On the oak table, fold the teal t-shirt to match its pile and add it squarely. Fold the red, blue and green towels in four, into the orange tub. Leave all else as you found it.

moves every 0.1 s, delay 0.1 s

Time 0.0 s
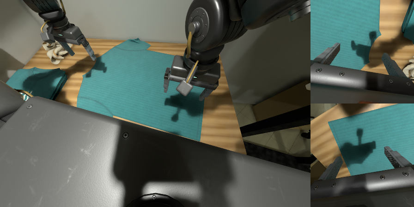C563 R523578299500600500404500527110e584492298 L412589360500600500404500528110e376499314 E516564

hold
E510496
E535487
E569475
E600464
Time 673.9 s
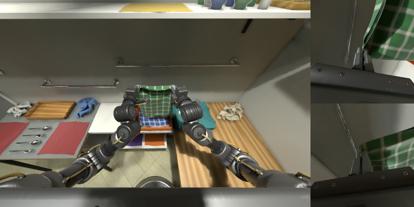C548 R525598372476513596500599486003e588632283 L475598373514514598500599486003e428636282 E500549

hold
hold
hold
hold
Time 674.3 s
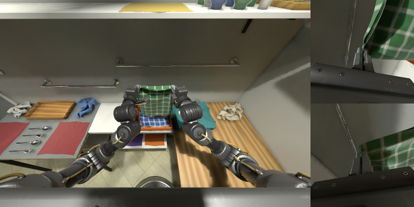C548 R525598372476513596500599486003e588632283 L475598373514514598500599486003e428636282 E500549

hold
hold
hold
hold
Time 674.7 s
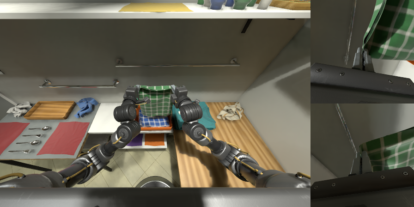C548 R525598372476513596500599486003e588632283 L475598373514514598500599486003e428636282 E500549

hold
hold
R499500492502500500500 L499499492502500500500
R497499484504500500500 L497499483505500500500
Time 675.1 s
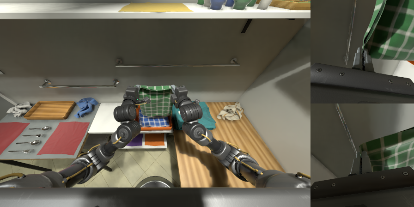C548 R525598372476513596500599487003e588632283 L475598373514514598500599486003e428636282 E500549

R496499474507500500500 L495499472507499500500
R495498468510499500500 L494498466510499500500
R495499465511499500500 L495499463511499499500
R495500465511499500500 L496501463511499500500
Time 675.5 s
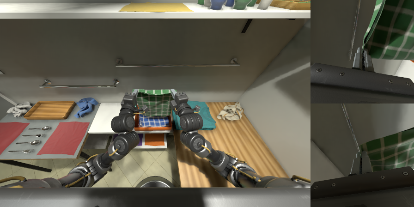C548 R523598362475503597500600497003e584637274 L473598361513504599500600496003e427640273 E500549

R495502466511500500500 L496503465512499500500e480508464
R496504467512500500500 L496504466512500500500
R497507468512500500500 L498507468512500500500
R499511471511500500500 L500511472510500500500
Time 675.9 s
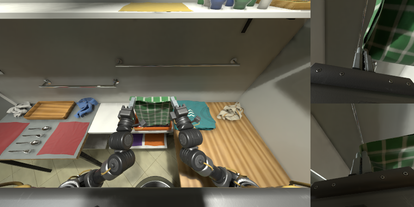C548 R521599348475488596500599512003e584642258 L471599347513488598500599512003e420644257 E500549

R501517481507500501500e517498479 L501517481508500500500
R502522491504499500500e516497489 L502521491
R501526499501500500500e511498493 L501526499
R500526503498500500500e505499494 L500526504498500500500
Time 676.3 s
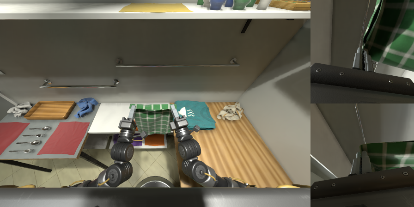C548 R521606341474480594500598521003e589642249 L471606341513479597500598521003e412644248 E500549

R499522508494500500500 L499522507494500500500
R500516512492500500500 L499516511491500500500
R500512519490500500500 L499512519490500500500
R500510525490500499500 L499510526490500500500
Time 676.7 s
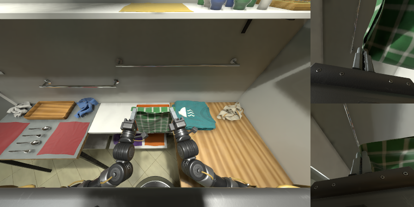C548 R521615345475487596499599513003e591642249 L471615344513487598500599513003e412644248 E500549

R499509529489500499500 L499509529490500500500
R499510527489500500500 L500510527489500500500
R499511524489500500500 L500511524489500500500e505497524
R500513522489500499500 L500513522488500499500e503496523
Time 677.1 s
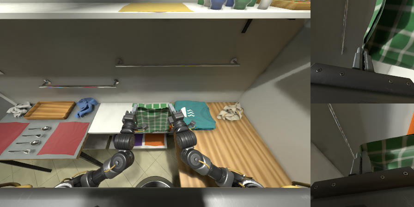C548 R521619355475501597500600499003e589641256 L471619355513501599500600499003e414643255 E500549

R500514521488500499500 L499514521488500500500e502495521
R500515521488500500500 L499514521488500500500e502495520
R500515521488500500500 L499515520489500500500e500495520
R500515521489499500500 L499515521489500500500
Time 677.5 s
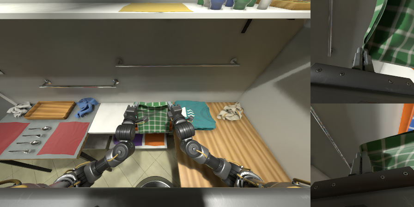C548 R521624364475517595500599483003e588639265 L471624364512517598500599483003e415641264 E500549

R499515522489499500500 L500516522489500500500
R500516523489500500500 L500517523489500499500
R500517524489500499500 L499517524490500499500
R499518525490500499500 L498517526490500500500
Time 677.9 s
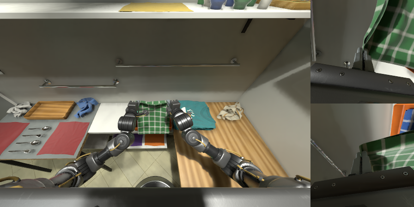C548 R521631373475531592500595468003e590635274 L471631373512531594501595469003e415639272 E500549

R499518526491500500500 L499518526491501500500
R499518526492500500500 L500518526491501500500
R500517526492500500500 L500517526492501500500e503493515
R500517526492499500500 L500517526492500500500e507493515
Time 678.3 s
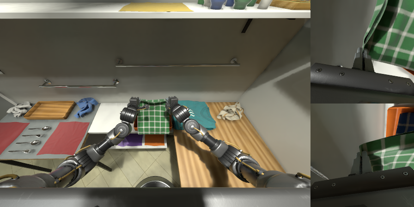C548 R521638384475541588501591457003e589632282 L471638383512542590500590457003e414636279 E500549

R500515526493499500500 L499515526493500499500e510494515
R499514526494500500500 L500514526494500499500
R499512526495500500500 L500512526495501500500
R499512526496500500500 L500512526496501500500
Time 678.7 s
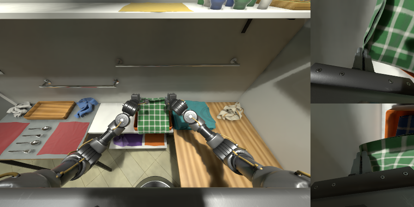C548 R520644395475549583501586449003e584629289 L470644394512550586501586449003e418633285 E500549

R500511526497500500500 L499511526497500500500
R500510526497500500500 L500510526497500499500
R500510526497500500500 L500509526497500500500
R499509526497500500500 L499509525497500500500e510487520
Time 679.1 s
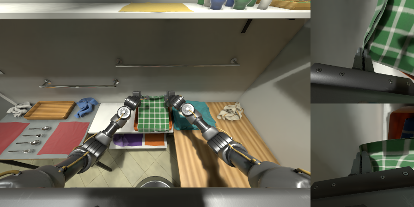C548 R520649406474553581501584446003e578625296 L470649405513554583501584445003e424630292 E500549

R499506521497500500500 L499507521498500500500
R500504515 L499504515498500500500
R500502507 L500502507
hold
